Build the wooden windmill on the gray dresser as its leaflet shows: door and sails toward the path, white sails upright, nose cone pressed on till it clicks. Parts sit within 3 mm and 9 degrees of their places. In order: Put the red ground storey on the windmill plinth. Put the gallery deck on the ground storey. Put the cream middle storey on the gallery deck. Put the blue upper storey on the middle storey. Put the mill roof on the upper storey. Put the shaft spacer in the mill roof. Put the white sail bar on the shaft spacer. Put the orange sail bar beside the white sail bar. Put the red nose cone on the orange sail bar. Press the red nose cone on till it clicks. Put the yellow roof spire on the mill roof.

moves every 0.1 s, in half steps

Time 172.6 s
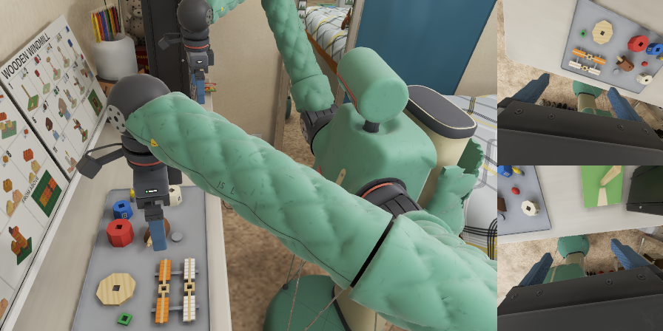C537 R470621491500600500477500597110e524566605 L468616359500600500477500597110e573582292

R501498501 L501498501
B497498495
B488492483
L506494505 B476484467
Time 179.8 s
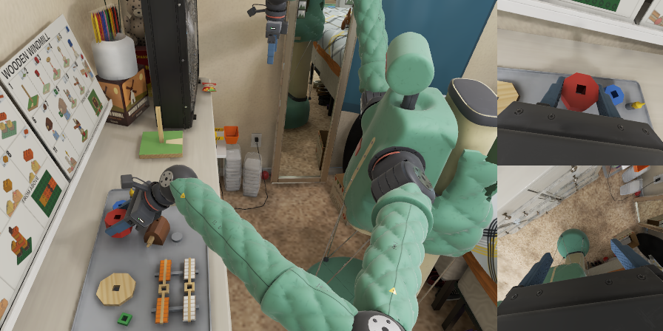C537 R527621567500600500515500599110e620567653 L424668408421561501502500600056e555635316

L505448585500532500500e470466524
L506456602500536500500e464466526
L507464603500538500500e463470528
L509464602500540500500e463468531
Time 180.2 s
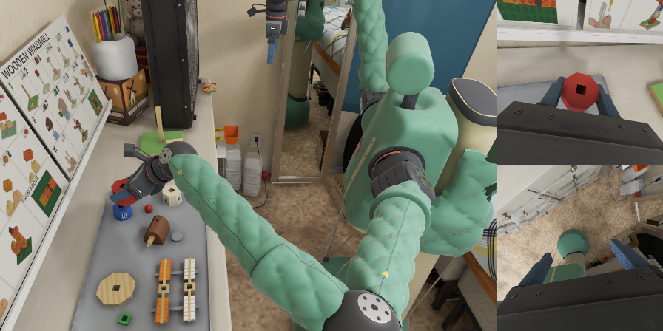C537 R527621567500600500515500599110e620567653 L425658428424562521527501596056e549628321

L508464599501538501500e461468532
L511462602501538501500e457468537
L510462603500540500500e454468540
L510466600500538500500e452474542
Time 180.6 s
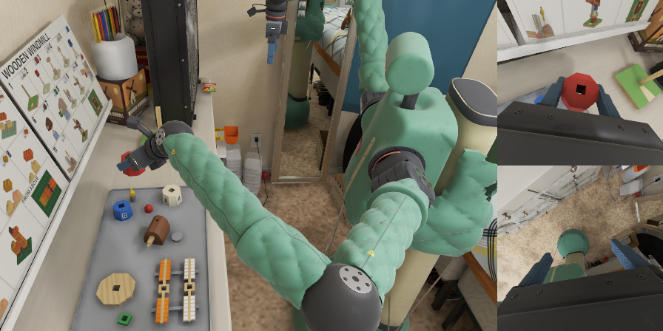C537 R527621567500600500515500599110e620566653 L427651450434562542554501584056e541621327

L511466599501538499500e450478544
L511464599501538499500e448480547
L513462600501538501500e443486551
L513464600501538501500e439490555
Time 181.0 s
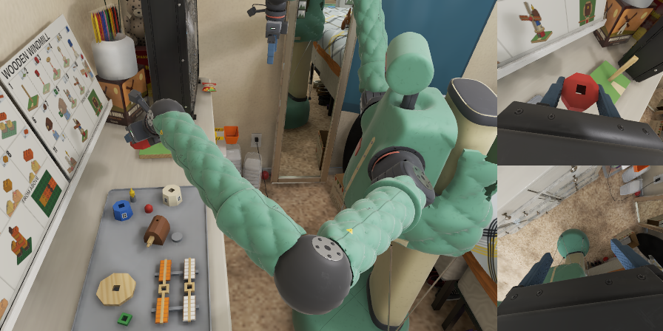C537 R527621567500600500515500599110e620566653 L429644472449562560576500565056e531616337

L513464597500538500500
L513464597500538500500
L513464594501538501500e433510566
L514464596501538501500e433510571
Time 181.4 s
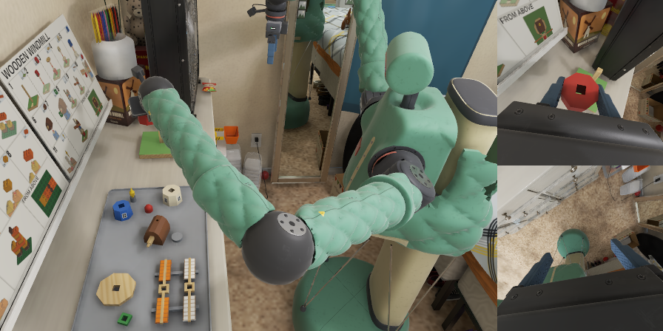C537 R527621567500600500515500599110e620566653 L431637493468562572591500541056e519616349

L514464593501538501500e433514574
L514476582500534500500e437516573
L512490566500526500500e448520561
L508504541501516501500e464520541
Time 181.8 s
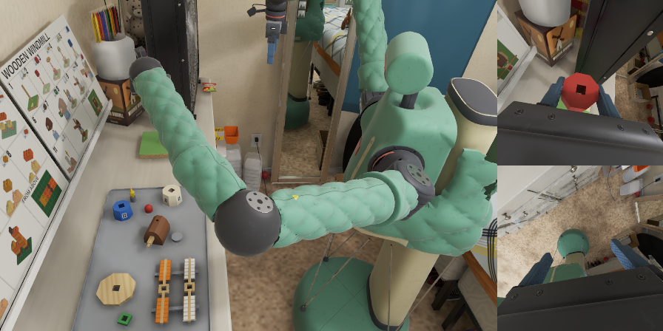C537 R527621568500600500515500599110e620566653 L433632511487562577599500517056e507618363

L503512517501508501500
L503510503
hold
hold
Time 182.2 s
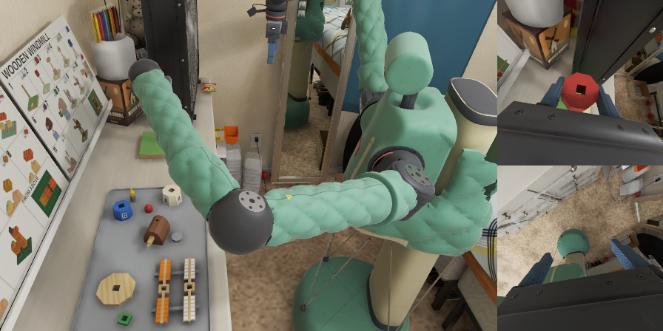C537 R527621567500600500515500599110e620567653 L433635514489562578599500513056e505620365

hold
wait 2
L503498497
L504498496
hold
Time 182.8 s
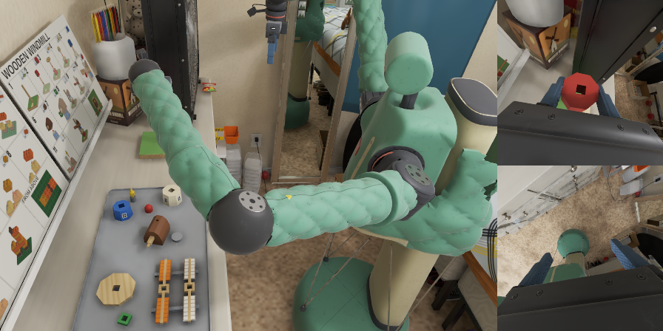C537 R527621568500600500515500599110e620567653 L433635514489562578599500513056e505620364

hold
hold
L503506500501500499500
L503514500
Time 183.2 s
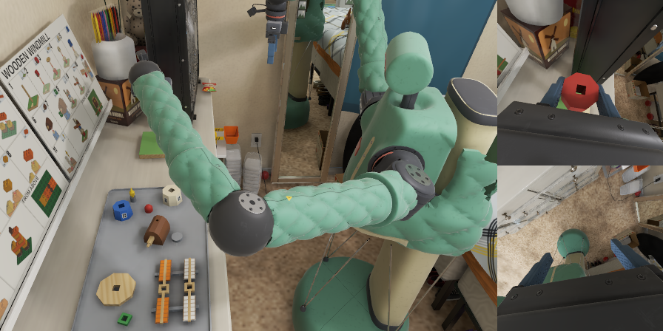C537 R527621568500600500515500599110e620567653 L434636513490561578599500513056e505620364

L504518498
L504518498499500499500
L503516500
L503510500
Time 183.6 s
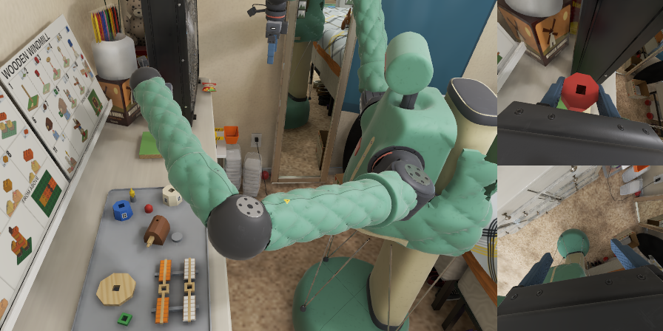C537 R527621568500600500515500599110e620567653 L434641514490562578599499513056e505622364

L501504499
hold
hold
L504508498e495506506
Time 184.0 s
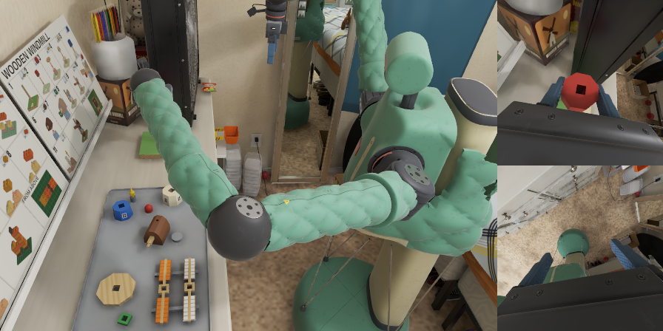C537 R527621568500600500515500599110e620567653 L434641514490562578599499513056e505623364

L504520498e493510504
L501540499e490520505
L503556500e490528502
L504570498e489540500
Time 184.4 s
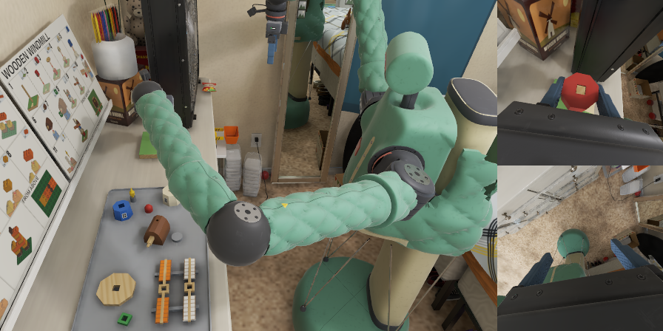C537 R527621568500600500515500599110e620567653 L434652514490562578599499513056e504625363

L503580497e487540502
L504576498e489540500
L504566498e489536503
L503550500e490530505
